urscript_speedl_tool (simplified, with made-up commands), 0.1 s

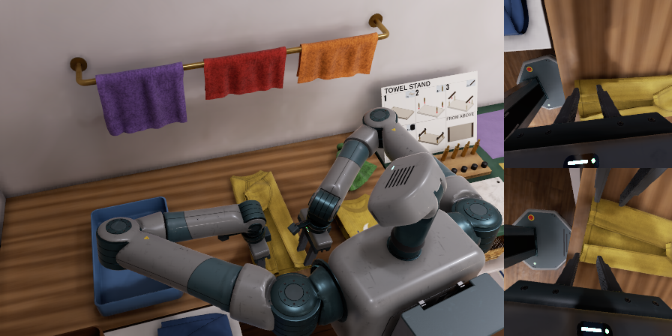R 161 1242 790, -12 99 3, -33 -7 94, 42. L 18 1241 769, 9 99 9, -33 -6 94, 42. Base. Camera 2099, 0 73 68, 100 0 0

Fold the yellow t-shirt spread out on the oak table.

right: speedl(in_tool([-0.003, -0.004, 0.022, 0.00, 0.00, 0.00]), a=5)
right: rq_move(171)
left: speedl(in_tool([-0.009, -0.019, 0.031, -0.02, 0.01, 0.11]), a=5)
left: rq_move(170)
set_base([0.000, 0.000, 0.00])
